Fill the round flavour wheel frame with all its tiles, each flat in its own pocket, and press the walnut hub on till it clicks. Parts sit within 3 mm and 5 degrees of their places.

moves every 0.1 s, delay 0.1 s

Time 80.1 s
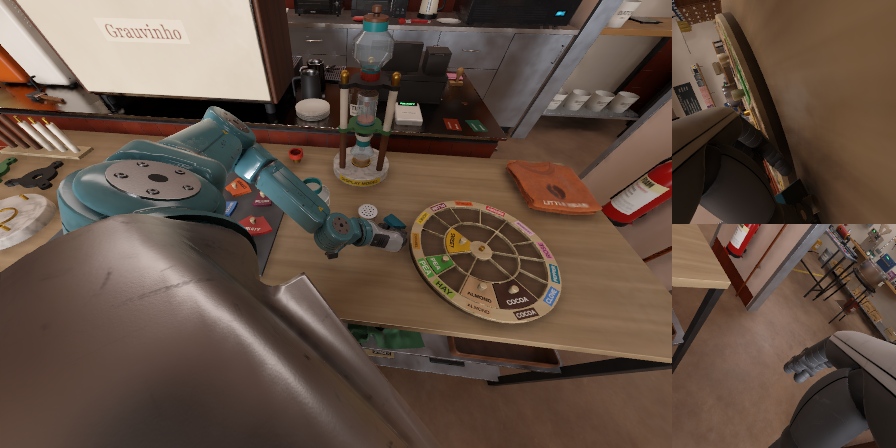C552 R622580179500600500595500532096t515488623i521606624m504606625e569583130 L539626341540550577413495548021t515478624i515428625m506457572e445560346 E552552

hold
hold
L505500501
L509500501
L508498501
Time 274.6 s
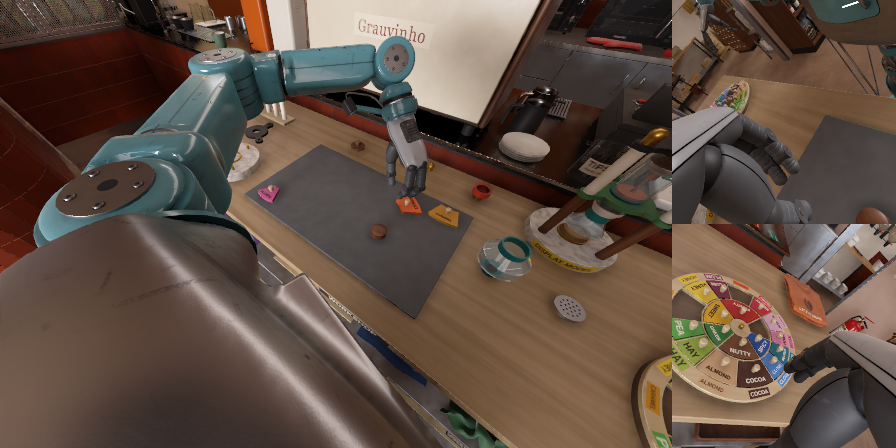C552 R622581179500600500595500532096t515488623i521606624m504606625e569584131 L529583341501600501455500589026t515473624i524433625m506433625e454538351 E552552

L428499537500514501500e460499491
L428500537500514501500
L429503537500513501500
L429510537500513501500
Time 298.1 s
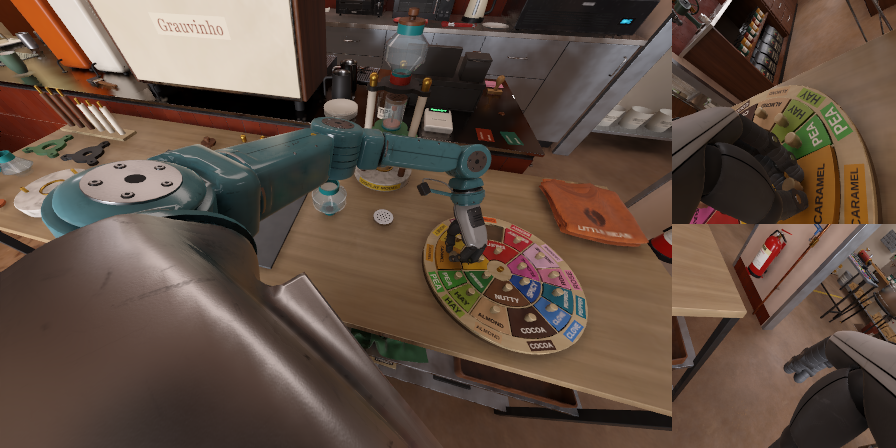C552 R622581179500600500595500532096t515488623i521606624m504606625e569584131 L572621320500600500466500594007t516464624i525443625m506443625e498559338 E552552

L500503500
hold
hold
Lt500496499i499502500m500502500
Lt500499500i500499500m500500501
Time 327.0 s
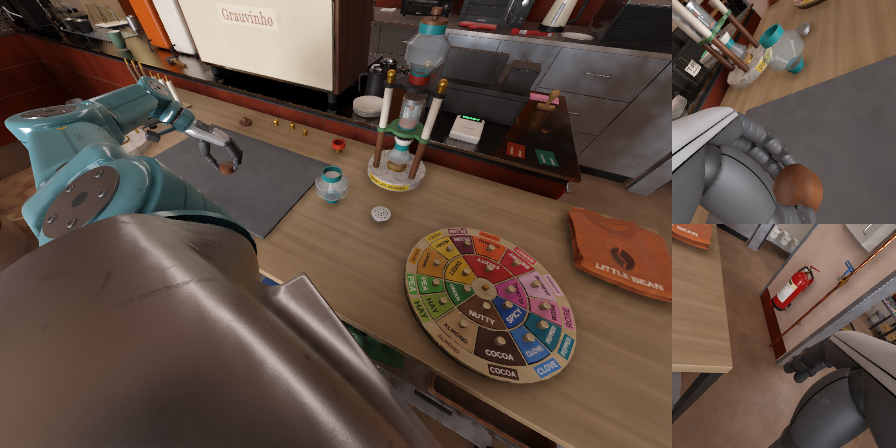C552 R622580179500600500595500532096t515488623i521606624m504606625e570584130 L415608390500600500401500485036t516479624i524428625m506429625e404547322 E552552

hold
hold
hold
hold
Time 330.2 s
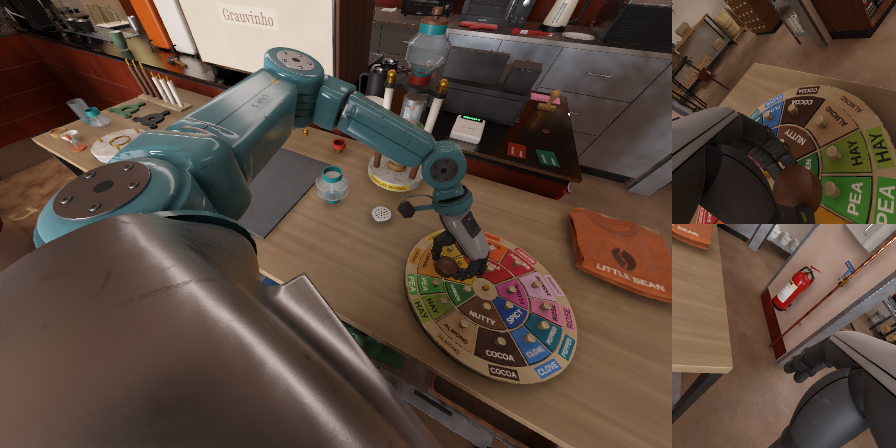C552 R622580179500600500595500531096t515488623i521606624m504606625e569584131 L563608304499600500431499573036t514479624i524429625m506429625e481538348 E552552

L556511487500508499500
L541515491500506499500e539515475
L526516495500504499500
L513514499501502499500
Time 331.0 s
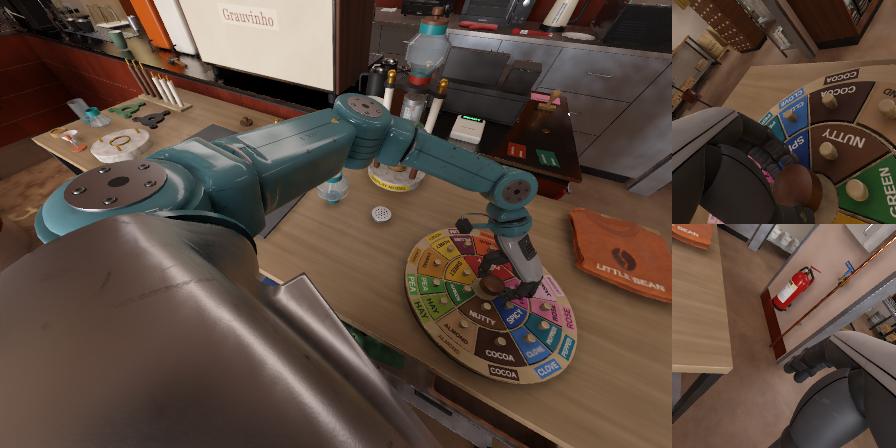C552 R622580179500600500595500532096t515488623i521606624m504606625e569584131 L586616298500600500441500581036t514479624i524429625m506429625e507549334 E552552

hold
L499501501
L499503502
L499505502
L500505502
L500505501
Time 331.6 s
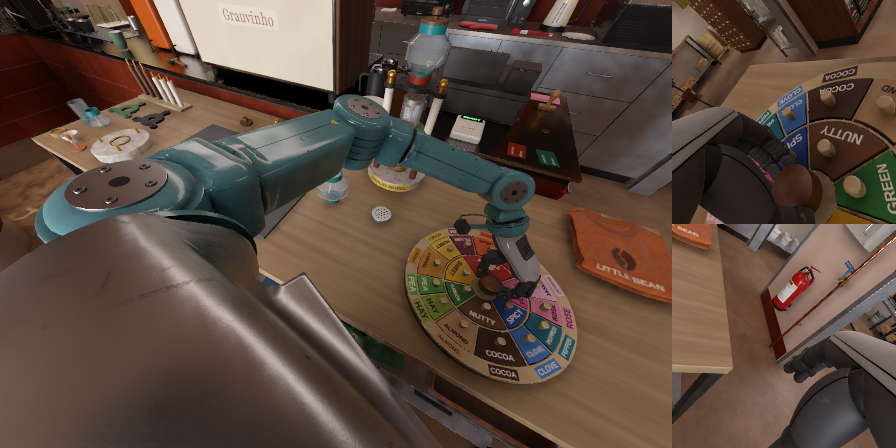C552 R622580179500600500595500532096t515488623i521606624m504606625e569584131 L585617299500600500441500580036t514479624i524429625m506429625e507550334 E552552

L500505500
L500505500
L500506500
L500505500
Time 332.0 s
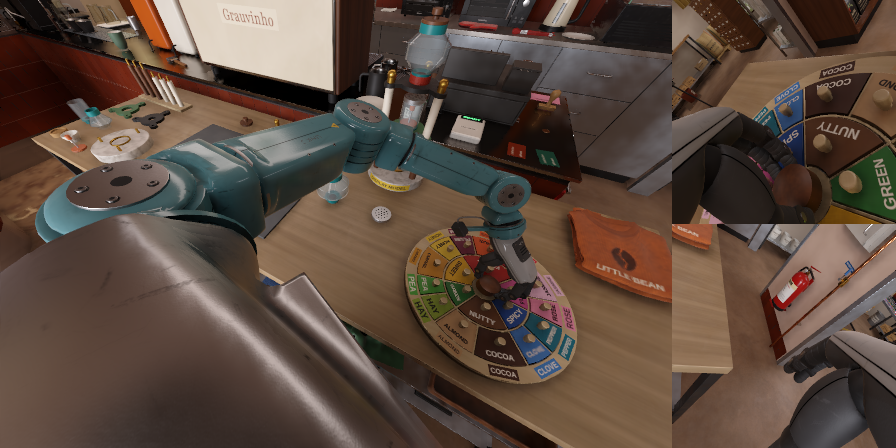C552 R622580179500600500595500532096t515488623i521606624m504606625e569584131 L585619299500600500441500580036t514479624i524429625m506429625e507551334 E552552

L500504500
L500503500
hold
hold
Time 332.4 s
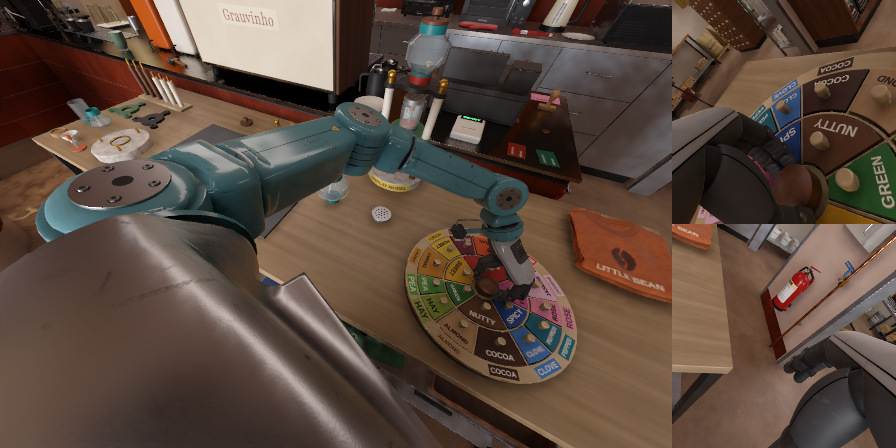C552 R622580179500600500595500532096t515488623i521606624m504606625e569584131 L586621299500600500441500580036t514479624i524429625m506429625e507552334 E552552

L500504500
L500506500t504462486i497521494
L499507500
L499508500
L499509501
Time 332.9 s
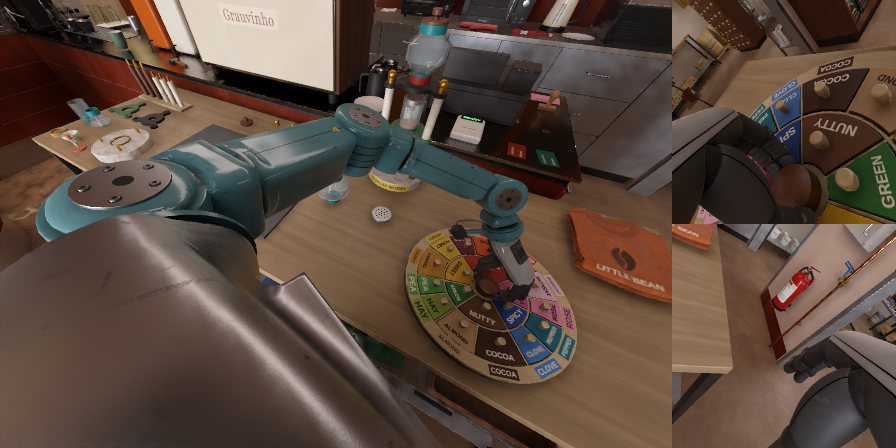C552 R622580179500600500595500532096t515488623i521606624m504606625e569584131 L586621299500600500440500580036t515479624i523429625m506429625e507553334 E552552

hold
hold
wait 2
L499510501
L499511501
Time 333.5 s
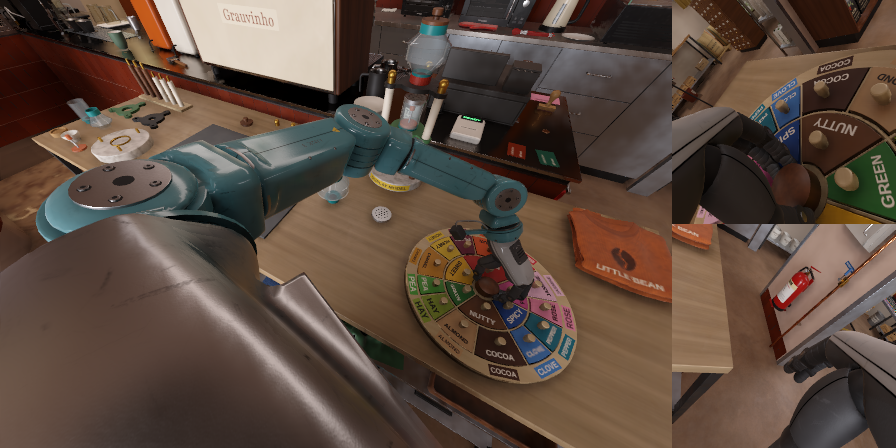C552 R622580179500600500595500532096t515488623i521606624m504606625e569584131 L586622299500600500440500580035t515479624i523429625m506429625e507553334 E552552

L500512501
L500513501t504462486i498519495
hold
L499514501
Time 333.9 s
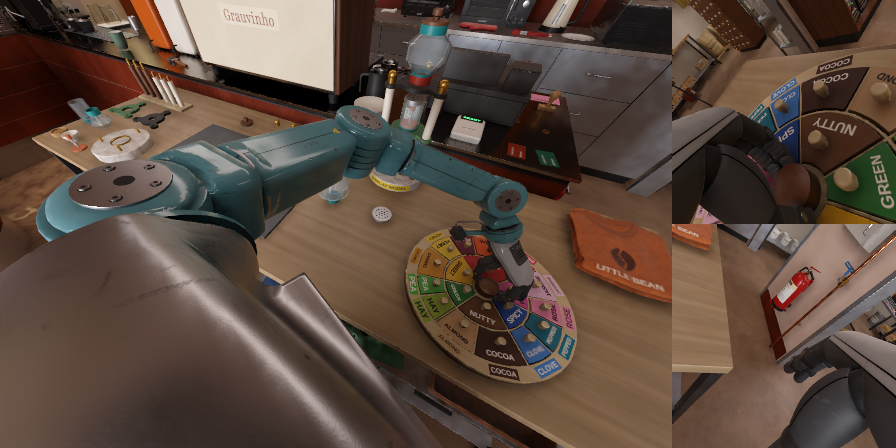C552 R622580179500600500595500532096t515488623i521606624m504606625e570584131 L586622299500600500440500580035t515480624i523429625m506430625e508553333 E552552

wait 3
L499509501
L499504501
L499501501
L499498501
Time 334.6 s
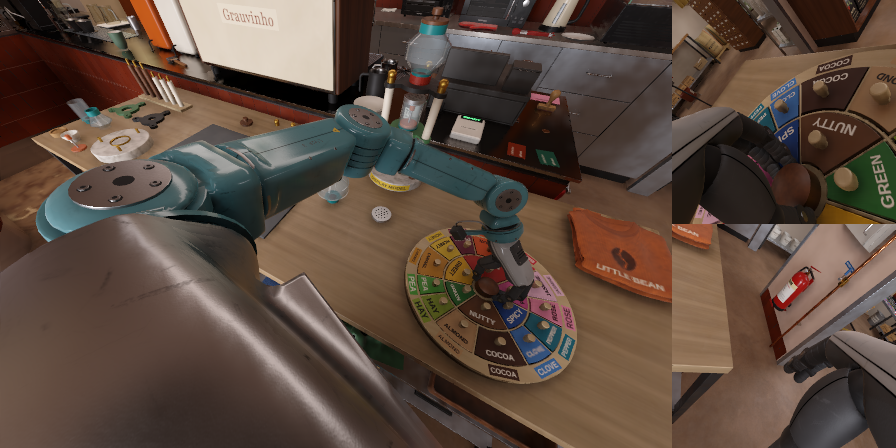C552 R622580179500600500595500532096t515488623i521606624m504606625e569584131 L586622299500600500441500580035t515480624i523429625m506430625e507553333 E552552

L500498501
L500498501
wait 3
Lt501480496i499511498m500510497
L500499501t500501500i500501500m500501500
Li500499500m500499500
Lt500501500i500499500m500499500
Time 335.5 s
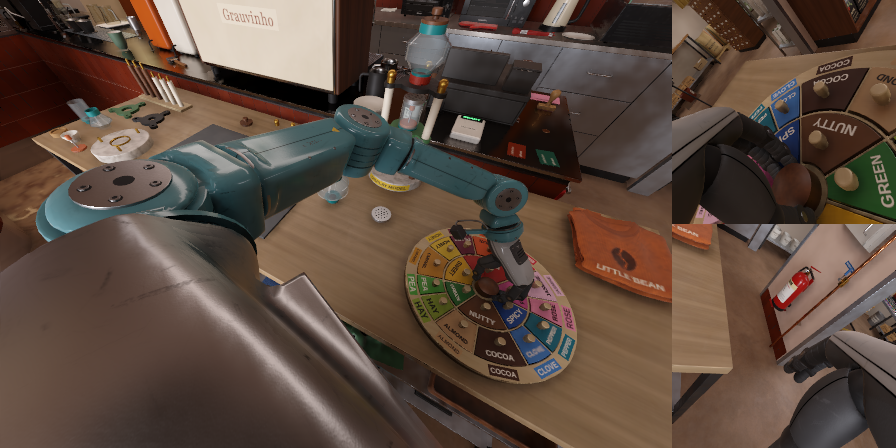C552 R622580179500600500595500532096t515488623i521606624m504606625e569584131 L585621299500600500441500580037t515480624i524428626m506428625e507553333 E552552

Lt500501500i499498500m500498500
Lt500502500i499498500m500498500
L500498500t500507499i499492499m500492499
L500496500t500507500i500490499m500491499
L500492499t500505500i501494500m500495500
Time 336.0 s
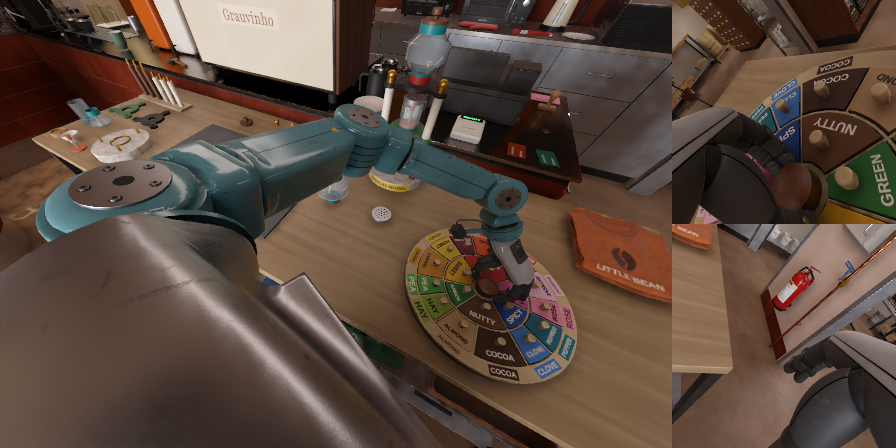C552 R622580179500600500595500532096t515488623i521606624m504606625e569584131 L585621299500600500441500580046t515484624i523423626m506423626e507553334 E552552

L500487499i501500500e499489503
L499477500t500500501e498483505
L498467498t500499500e497479506
L494460489t500499500e495475507
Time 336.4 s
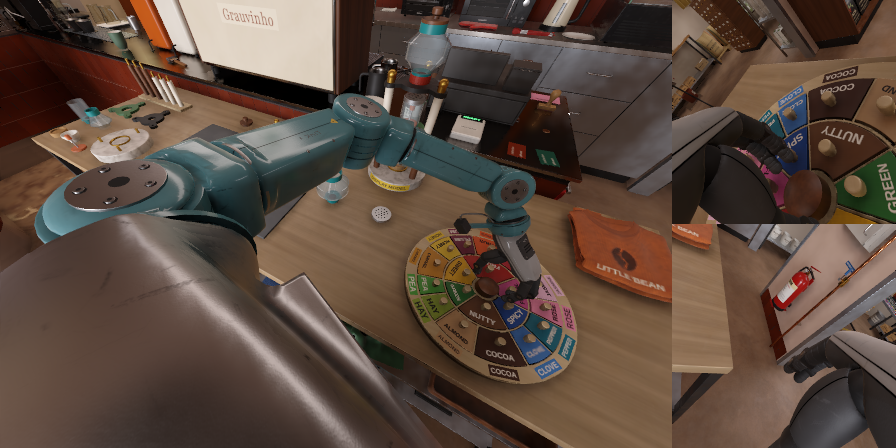C552 R622580179500600500595500532096t515488623i521606624m504606625e569584131 L585615299500600500441500580056t515489624i524418625m506418625e506548335 E552552

L489457479e493471507
L484459471e494469505
L482463467
L486472475
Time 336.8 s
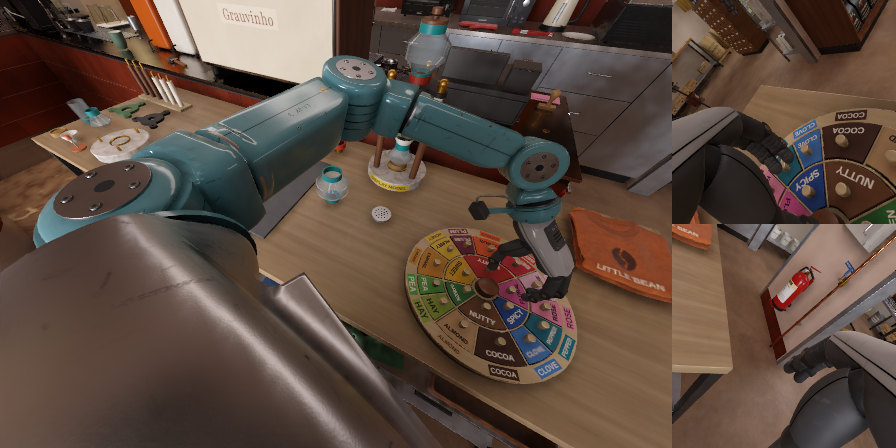C552 R622580179500600500595500532096t515488623i521606624m504606625e569584131 L581597291500600500441500580055t515488624i524418625m506418625e504536338 E552552

L492480486
L497490494
hold
hold
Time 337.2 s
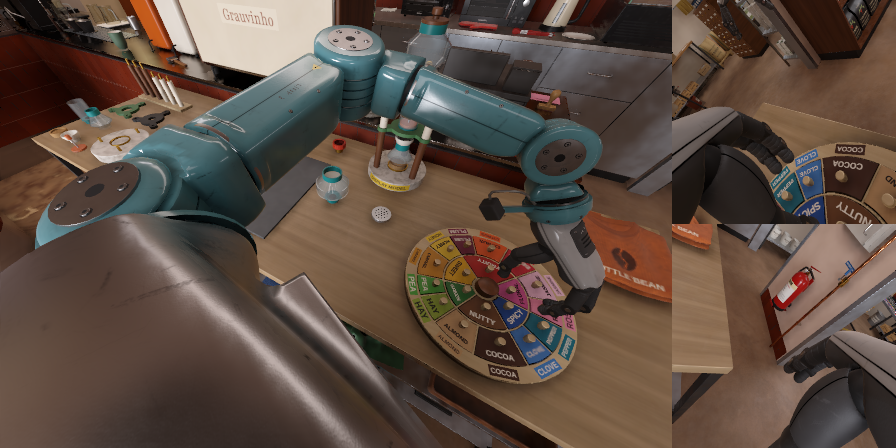C552 R622580179500600500595500532096t515488623i521606624m504606625e569584131 L577588284500600500440500580055t515488624i524418625m506418625e503530338 E552552

hold
hold
hold
hold
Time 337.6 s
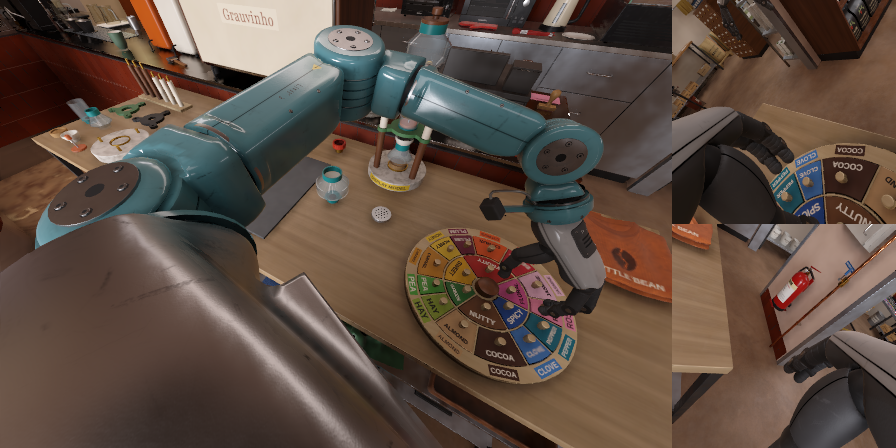C552 R622580179500600500595500532096t515488623i521606624m504606625e569584131 L577588283500600500441500580055t515488624i524418625m506418625e503530338 E552552

hold
hold
hold
hold
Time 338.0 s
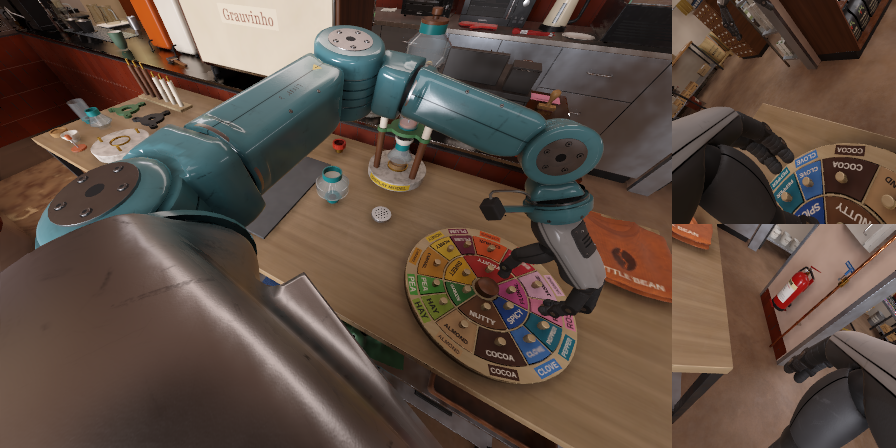C552 R622580179500600500595500532096t515488623i521606624m504606625e569584131 L577588283500600500441500580055t515488624i524418625m506418625e503530338 E552552

done
